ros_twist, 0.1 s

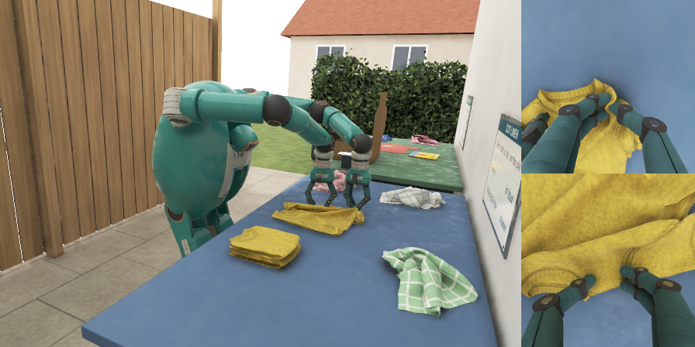R 442 79 838, 0 0 -100, -98 -20 0, 33, tips 0 -26 145, 12 24 146, -12 24 146. L 574 96 848, 2 2 -100, 98 -19 1, 0, tips 0 10 146, 12 -3 148, -12 -4 147. Base. Camera 794 -1176 1290, -42 87 -26, 89 45 4

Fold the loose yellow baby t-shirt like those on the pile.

right_twist: {linear: {x: 0.000, y: 0.000, z: 0.000}, angular: {x: 0.00, y: 0.00, z: 0.00}}
right_gripper: {position: 0.031}
right_thumb: {thumb_x: 0.000, thumb_y: 0.022, thumb_z: 0.000}
right_index: {index_x: 0.000, index_y: -0.022, index_z: -0.001}
right_middle: {middle_x: 0.000, middle_y: -0.027, middle_z: 0.000}
left_twist: {linear: {x: -0.004, y: 0.000, z: 0.001}, angular: {x: 0.00, y: 0.00, z: 0.00}}
left_gripper: {position: 0.000}
left_thumb: {thumb_x: 0.000, thumb_y: 0.000, thumb_z: 0.000}
left_index: {index_x: 0.000, index_y: 0.000, index_z: 0.000}
left_middle: {middle_x: 0.000, middle_y: 0.000, middle_z: 0.000}
cmd_vel: {linear: {x: 0.000, y: 0.000}, angular: {z: 0.00}}
